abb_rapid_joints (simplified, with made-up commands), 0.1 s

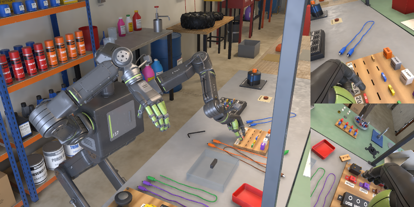R joints 136 38 -84 97 -81 101 -120, 421 -143 1184, 0 0 -100, 100 0 0, 96, tips 15 -12 123, 21 106 124, 4 106 125, -13 107 122, -28 104 102. L joints -51 135 41 111 71 -90 169, 505 363 900, 47 9 -88, 17 -99 -1, 17, tips 15 -24 124, 15 -68 126, 6 -44 71, -10 -40 62, -22 -40 56. Torso joints 290. Base. Camera 1031 -796 1676, -61 67 -44, 76 65 -5
T_ROB_R: MoveAbsJ [136.1,37.7,-84.1,96.6,-81.4,100.6,-119.9], v10, fine, tool0;
T_ROB_R: g_MoveTo 96.0;
T_ROB_R: Set_thumb [15.0,-12.0,123.1];
T_ROB_R: Set_index [21.1,105.6,124.2];
T_ROB_R: Set_middle [4.0,106.3,125.3];
T_ROB_R: Set_ring [-12.5,106.7,121.6];
T_ROB_R: Set_little [-28.1,104.4,102.2];
T_ROB_L: MoveAbsJ [-50.9,135.3,41.4,111.2,70.9,-90.1,168.7], v10, fine, tool0;
T_ROB_L: g_MoveTo 16.6;
T_ROB_L: Set_thumb [15.0,-24.3,124.4];
T_ROB_L: Set_index [15.3,-68.1,125.7];
T_ROB_L: Set_middle [6.4,-43.6,71.3];
T_ROB_L: Set_ring [-9.6,-39.6,62.1];
T_ROB_L: Set_little [-21.9,-39.7,55.6];
Set_torso [289.6];
Set_base [0.0,0.0,0.0];

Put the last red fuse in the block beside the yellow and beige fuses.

T_ROB_R: Set_thumb [14.9,-12.0,123.1];
T_ROB_L: MoveAbsJ [-49.0,135.1,41.8,110.9,72.1,-90.7,166.5], v100, fine, tool0;
T_ROB_L: g_MoveTo 15.1;
T_ROB_L: Set_thumb [15.0,-25.3,124.3];
T_ROB_L: Set_index [15.2,-67.8,125.6];
T_ROB_L: Set_middle [6.4,-43.6,73.1];
T_ROB_L: Set_ring [-9.7,-39.0,63.9];
T_ROB_L: Set_little [-21.8,-39.8,57.3];
Set_base [0.0,-0.1,0.0];
